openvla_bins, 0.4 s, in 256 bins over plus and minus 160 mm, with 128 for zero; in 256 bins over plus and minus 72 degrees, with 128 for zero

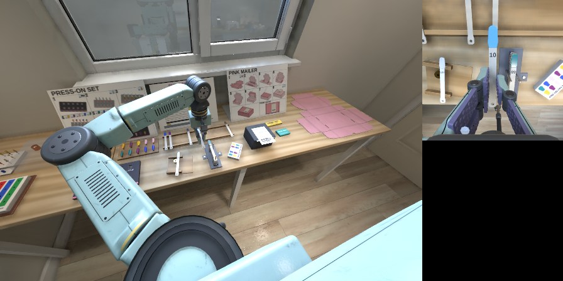R -46 -11 658, 0 67 74, 96 -20 18, 10. Base. Camera 587, 0 -67 -74

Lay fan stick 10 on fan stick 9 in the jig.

165 151 121 128 128 128 14 128 128 128
